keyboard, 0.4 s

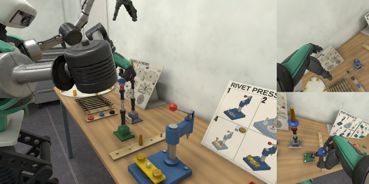R -73 205 742, -10 99 12, 99 10 5, 21, tips 18 22 107, 17 70 108, 6 45 64, -10 43 57, -22 42 52. L -69 -66 1011, 0 100 0, -90 0 -44, 96, tips 15 12 123, 21 -106 124, 4 -106 125, -13 -107 122, -28 -104 102. Base. Camera 468, 0 32 95, 100 1 0

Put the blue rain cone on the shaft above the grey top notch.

R> z7 thumb 1 -9 13 index -3 15 16 middle 0 -1 3 ring 0 0 1
